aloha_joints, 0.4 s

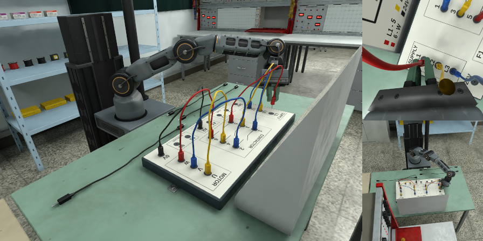R joints -32 58 40 -34 85 96, 642 238 93, 28 -49 -83, -87 -50 0, 12. Torso joints 341. Base. Camera 906 -589 431, -59 66 -46, 76 64 -5
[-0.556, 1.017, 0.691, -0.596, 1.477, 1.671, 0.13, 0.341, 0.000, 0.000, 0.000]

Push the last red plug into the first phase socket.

[-0.555, 1.014, 0.704, -0.607, 1.470, 1.683, 0.00, 0.341, 0.000, 0.000, 0.000]
